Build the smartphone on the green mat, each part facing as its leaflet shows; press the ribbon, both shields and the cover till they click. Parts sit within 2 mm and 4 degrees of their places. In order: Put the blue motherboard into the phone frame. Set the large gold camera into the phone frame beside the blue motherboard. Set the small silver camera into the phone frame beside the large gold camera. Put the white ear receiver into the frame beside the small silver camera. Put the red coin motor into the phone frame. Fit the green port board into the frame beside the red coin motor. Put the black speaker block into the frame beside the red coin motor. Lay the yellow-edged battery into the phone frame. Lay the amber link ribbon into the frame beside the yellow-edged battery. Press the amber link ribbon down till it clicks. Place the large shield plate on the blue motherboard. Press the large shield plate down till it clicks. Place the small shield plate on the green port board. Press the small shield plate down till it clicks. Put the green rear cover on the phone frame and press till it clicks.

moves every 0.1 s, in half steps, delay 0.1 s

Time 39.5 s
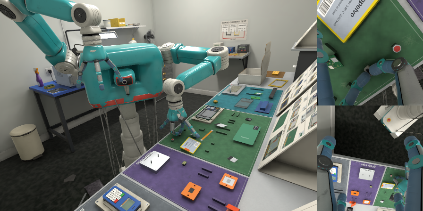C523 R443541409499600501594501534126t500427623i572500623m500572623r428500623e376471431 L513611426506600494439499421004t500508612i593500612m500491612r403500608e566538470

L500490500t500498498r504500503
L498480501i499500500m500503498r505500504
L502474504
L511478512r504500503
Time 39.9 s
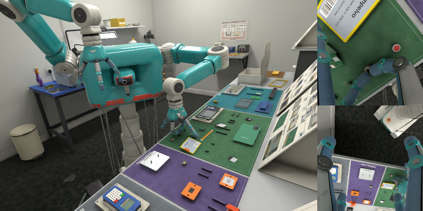C523 R443541409499600501594501534126t500427623i572500623m500572623r428500623e376471431 L513609426506600494439499421004t500508611i589500615m500491611r408500612e566537470

L522484524r504500503
L543482543501500502500
L565478561
L573480572503500501500
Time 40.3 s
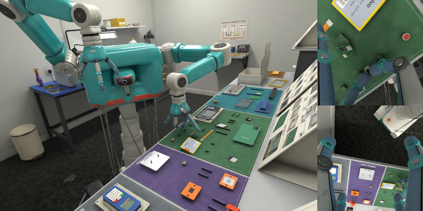C523 R443541409499600501594500534126t500427623i572500623m500572623r428500623e376471431 L519605431506600495439499421004t500508611i587500616m500491611r413500616e572534476

L574484574504500503500
L575488571504500503500
L575492571e536472596
L575494571503498501500
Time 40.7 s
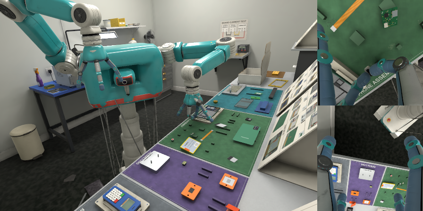C523 R443541409499600501594501534126t500427623i572500623m500572623r428500623e376471431 L535602447504600496439500421004t500508611i587500616m500491611r414500616e584529497

L573498572504498503500
L575504571504500503500
L575508571
L575512571504500503500
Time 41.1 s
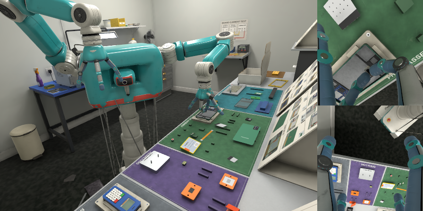C523 R443541409499600501594501534126t500427623i572500623m500572623r428500623e376471431 L551602462502600498439500420004t500508611i587500616m500491611r414500616e588524519

L569514569
L553512551
L532506530
L514502513
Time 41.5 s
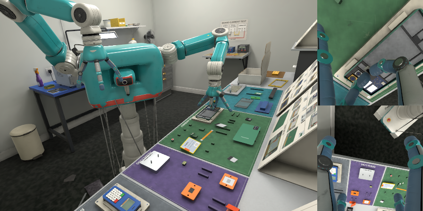C523 R443541409499600501594501534126t500427623i572500623m500572623r428500623e376471431 L566605476501600500439500420004t500508611i587500616m500491611r414500616e587519537

hold
L501498502
hold
L500498500501500502500
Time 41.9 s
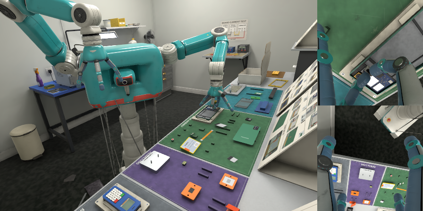C523 R443541409499600501594501534126t500427623i572500623m500572623r428500623e376471431 L568606478501600500439500420004t500508611i587500616m500491611r414500616e587519539

L500506500502500504500
L500512500501498506500
L499512503
L501508502
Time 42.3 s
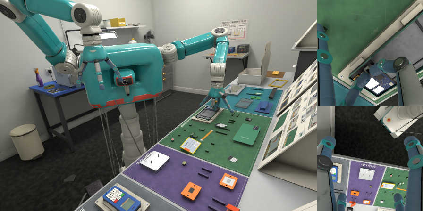C523 R443541409499600501594501534126t500427623i572500623m500572623r428500623e376471431 L568608478498600501440499420004t500508611i587500616m500491611r414500616e587520539

L500504500
hold
hold
hold
R486498499 Lt500499500i502500499m500502499
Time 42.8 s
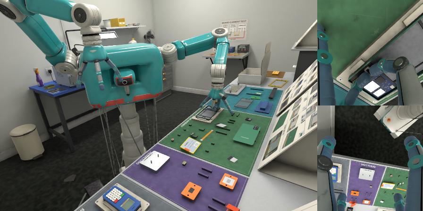C523 R443541409499600501594501534126t500427623i572500623m500572623r428500623e376471431 L568609478498600501440499420004t500508611i587500616m500491611r414500616e587520538

R466498496 L498496501t500501500i501500500m500501500
R438496490 L498494501t500502500m500498500
R413496486 L498492501t500503500m500496500
R400498483 L499484503t500505500i503500498m500495500r497500498
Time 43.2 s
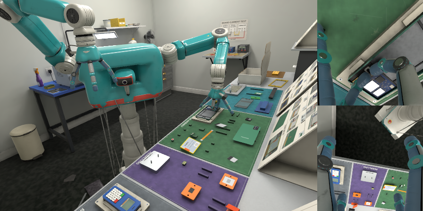C523 R433541407499600501594500534126t500427623i572500623m500572623r428500623e364473432 L568609478498600501440499420006t500510611i586500617m500491611r414500616e587520538

R400498483499500498500 L497476499i505500496r494500495
R403496484 L490480490i507500494r492500494
R407496484498500501500e416540513 L477486478i507500495r493500495
R429498486 L454486457499502498500i506500495
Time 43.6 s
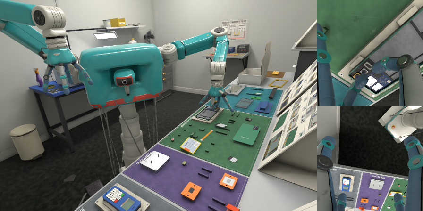C523 R414541404501600500594499534126t500427623i572500623m500572623r428500623e349477434 L567605477498600500440499420014t500514611i589500615m500487611r409500613e587519538

R457500491 L434484436498502496500i506500495r498500498e509516420
R482498496 L427486428496500497500
R496496500 L425488429496500497500r498500498
L424490430498500496500i501500499r497500497
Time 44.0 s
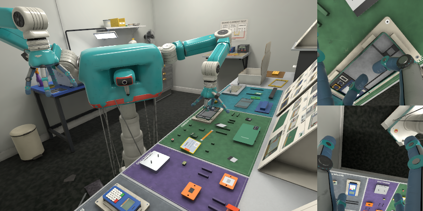C523 R403541401500600500594500534126t500427623i572500623m500572623r428500623e340482436 L554603464499600499439499420015t500514611i595500610m500486611r406500610e589523523

L424492427498500496500
L424494427
L424496427496500497500i501500499r498500498e463514397
L425500429
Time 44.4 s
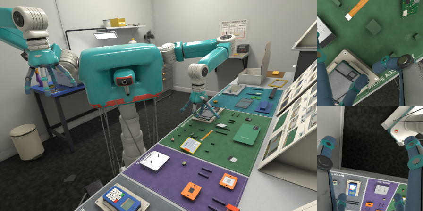C523 R403541401500600500594500534126t500427623i572500623m500572623r428500623e340482436 L538601448502600498439500421015t500514611i595500610m500486611r406500611e585528500

L424504430498500496500i502500498
L424508430498500496500
L425508429496500497500r498500498
L425510429496500497500
